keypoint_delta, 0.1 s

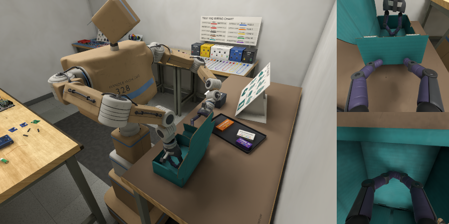R 10 702 579, 17 98 -1, -82 15 55, 0, tips 0 -5 145, 0 5 144. L 134 638 771, -48 51 -72, -83 0 56, 47, tips 0 32 147, 0 -32 147. Base. Camera 719, -2 55 83, 100 5 0

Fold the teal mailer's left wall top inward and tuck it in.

R499508500497500502497499502t500528482i500463473 L500501500496500502503499496t500500499i500500500 B500500500
